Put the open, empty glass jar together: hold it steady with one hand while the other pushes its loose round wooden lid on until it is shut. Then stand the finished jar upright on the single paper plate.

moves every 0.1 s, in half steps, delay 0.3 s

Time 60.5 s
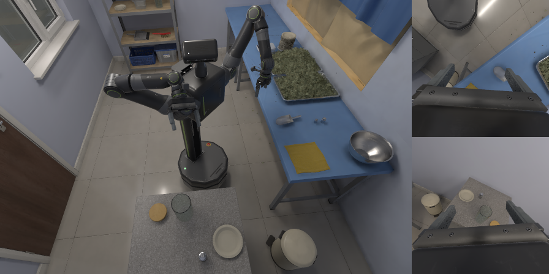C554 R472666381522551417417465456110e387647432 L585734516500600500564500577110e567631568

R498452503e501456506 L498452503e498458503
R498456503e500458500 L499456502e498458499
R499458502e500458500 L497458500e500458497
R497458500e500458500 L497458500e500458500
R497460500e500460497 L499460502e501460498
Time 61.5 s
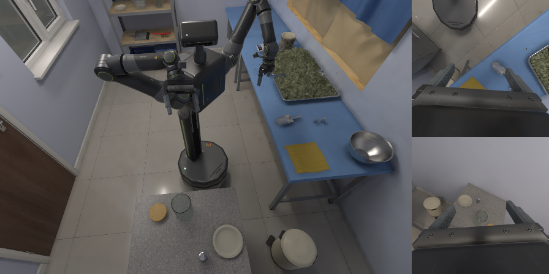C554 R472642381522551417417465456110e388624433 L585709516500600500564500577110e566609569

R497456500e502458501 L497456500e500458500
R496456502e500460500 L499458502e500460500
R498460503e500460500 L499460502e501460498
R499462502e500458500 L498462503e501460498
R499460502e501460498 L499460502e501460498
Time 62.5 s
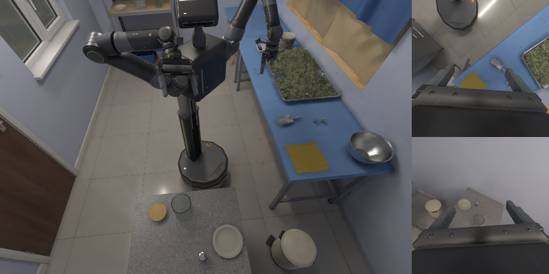C554 R472620381522551417417465456110e387602433 L585687516500600500564500577110e567587569

hold
hold
hold
hold
R499498502 L499498502
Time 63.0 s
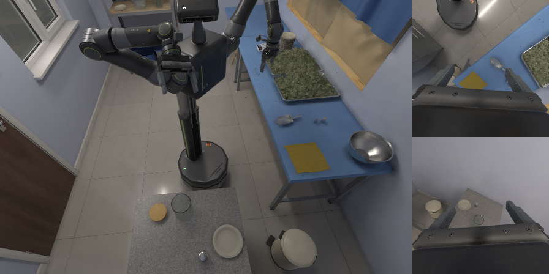C554 R472617381522552417417465456110e387597432 L585685516500600500564500577110e567581567

R501500496501502496500
R503502492503504492500
R506506489505506491500
R509508485505508486500
R512510481506508482500
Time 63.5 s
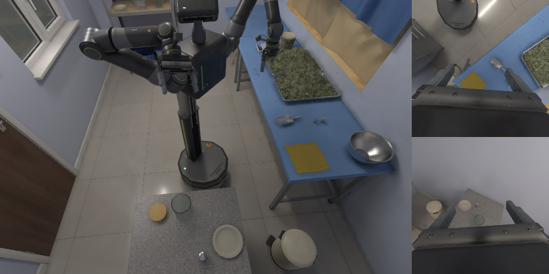C554 R472617381523552417416467456110e387597431 L585685516500600500564500577110e567581567

R514512478507510480500
R515516474509512479500
R516520472509514475500
R519522469512518471500
R521528466514520468500
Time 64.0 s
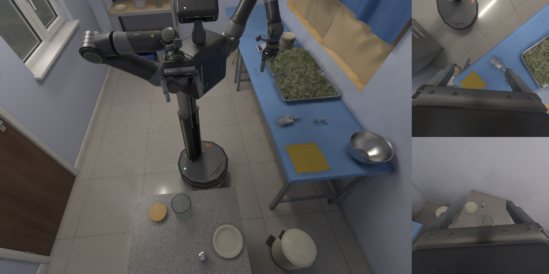C554 R476620375523554419409483462110e390596424 L585685516500600500564500577110e567581567

R523532467514520465500
R522538464516522462500
R522544461518526461500
R520550460519528459500
R519556462521530456500
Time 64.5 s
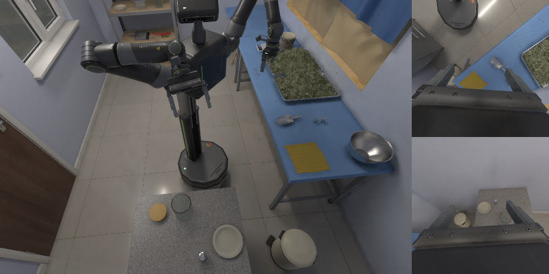C554 R483628365526557422403515479110e395598410 L585685516500600500564500577110e567581568

R518562463523534454500
R515568464525536454500
R511572466527538452500
R507576468527542452500e509560452
R500582470527544452500e507550465
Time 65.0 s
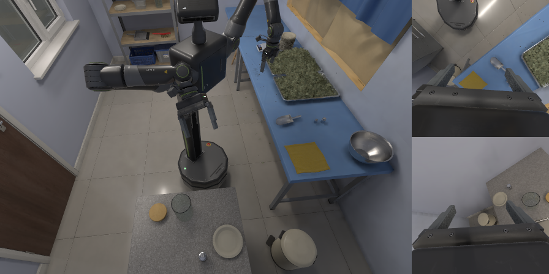C554 R489644354528562427417554514110e400607393 L585685515500600500564500577110e567581568

R497586475527546452500e503562467
R493588480528550451500e500568470
R486590482528552451500e496574479
R481590485525552454500e489578484
R476590492525554454500
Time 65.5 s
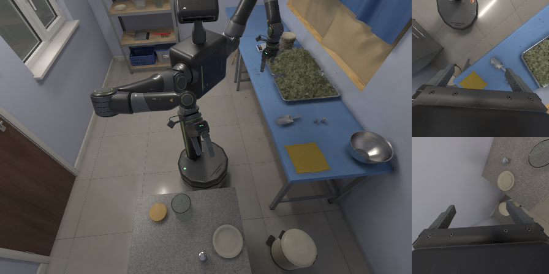C554 R491668344529568432463573557110e403624380 L585685515500600500564500577110e567581568

R471590495524556455500
R464590500523556457500
R459588504523556460500
R453588509521556463500
R442592513517558468500
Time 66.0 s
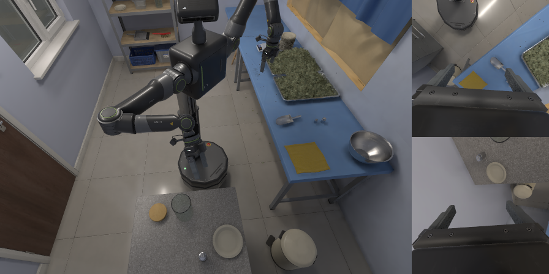C554 R486694341526572436530557576110e400646376 L585685515500600500564500577110e567582568

R431592518515560471500
R427588522512558474500
R426580527510556477500
R426570531507552480500
R427562532505548484500
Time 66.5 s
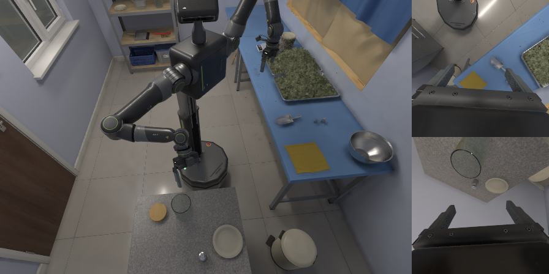C554 R471720343514576437581527552110e392664383 L585685515500600500564500577110e567581568

R432554533502546484500
R439546534501542486500
R444538533501536488500
R451532528500532490500
R458526526499526492500
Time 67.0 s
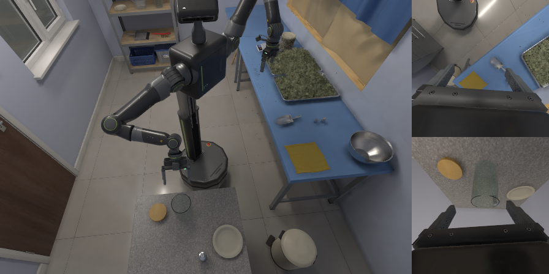C554 R451738350499579438599509509110e383677397 L585685516500600500564500577110e567581568

R466518522499520494500
R474512518500516497500
R483508512498510499500
R490504507498506499500
R495500504500502500500
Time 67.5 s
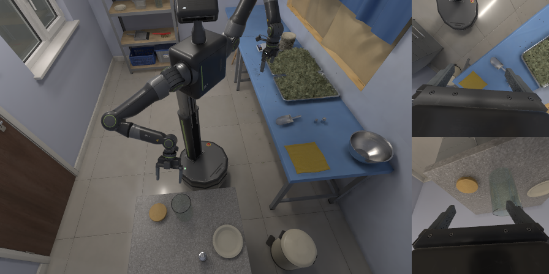C554 R439746357489579440599501483110e378681408 L585685516500600500564500577110e567581567

hold
R500498503
hold
R499500502
R496504499
R488512493
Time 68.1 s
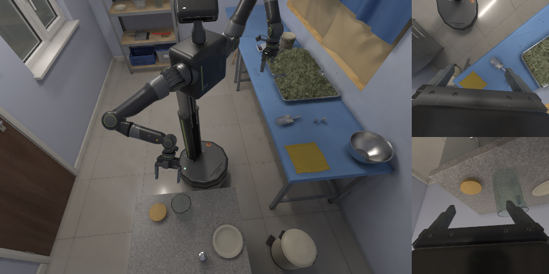C554 R438747358487579440598500480110e377682410 L585685516500600500564500577110e567581567

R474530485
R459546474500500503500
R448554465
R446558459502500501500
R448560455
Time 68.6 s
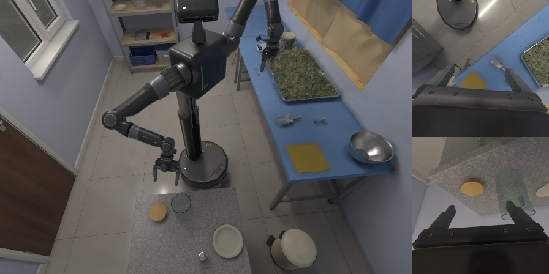C554 R434752355487579440598500479110e377682411 L585685516500600500564500577110e567581567

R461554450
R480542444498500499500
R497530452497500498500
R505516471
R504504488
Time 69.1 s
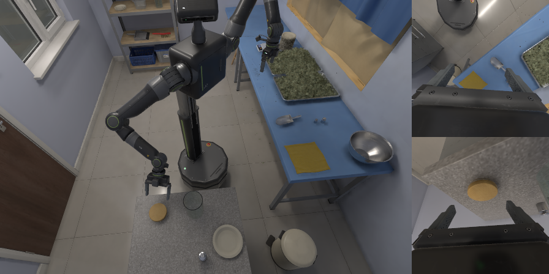C554 R421768341486579441598502479110e378688414 L585685516500600500564500577110e567581567

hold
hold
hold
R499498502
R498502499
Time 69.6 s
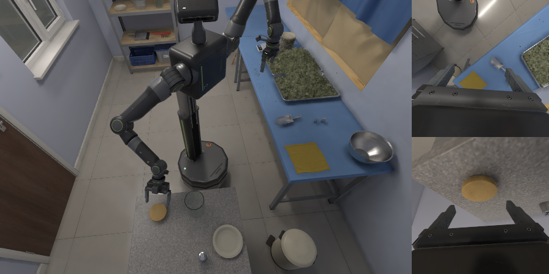C554 R422771335487579440598501479110e382694413 L585685516500600500564500577110e567581567

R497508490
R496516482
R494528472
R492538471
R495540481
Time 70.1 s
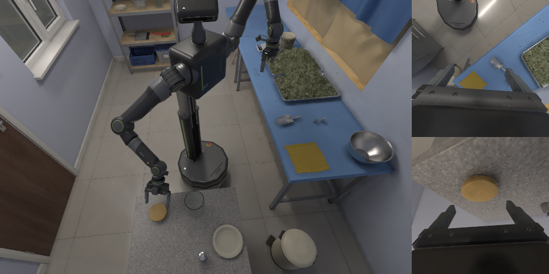C554 R421773333487579440598501479110e383695413 L585685516500600500564500577110e567581567

R497536490
R498530496
R498524496
R500514497
R499506502
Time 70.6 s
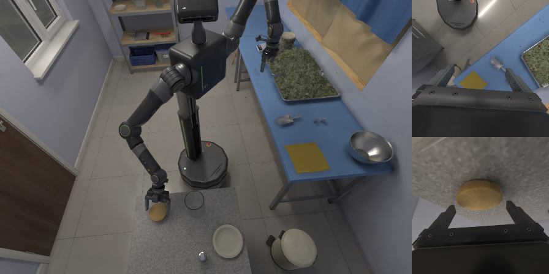C554 R420784327487579440598501480110e389704412 L585685515500600500564500577110e567581568

hold
hold
R500496503501500498460
R500498503501500498460
R499498502498500499460
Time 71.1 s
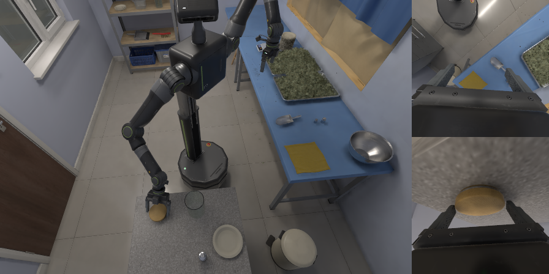C554 R420787326487579440598501479110e392707413 L585685516500600500564500577110e567581568

hold
R500498503500500500460
R500498503500500500490
R500498503500500500490
R500498503500500500490
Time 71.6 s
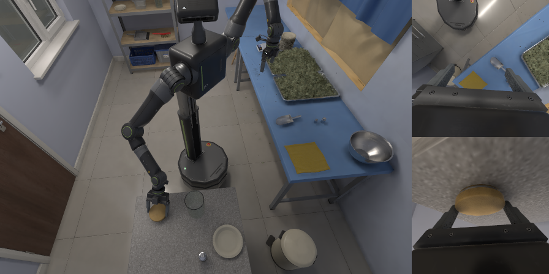C554 R420787326487579440598500479098e392707413 L585685516500600500564500577110e567581568

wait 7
R500496503
R499496504
hold
hold
R500490503
R500480503
R499460502
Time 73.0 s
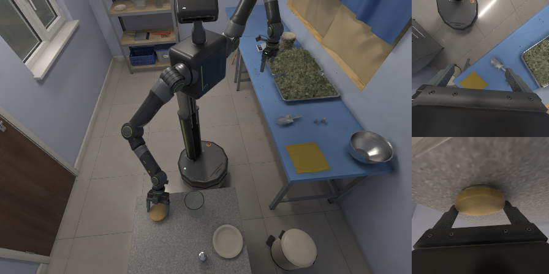C554 R420786327487579440598500479098e391707413 L585685516500600500564500577110e567581568

R499436502
R500420503
R500412503
R499408502
R502408501
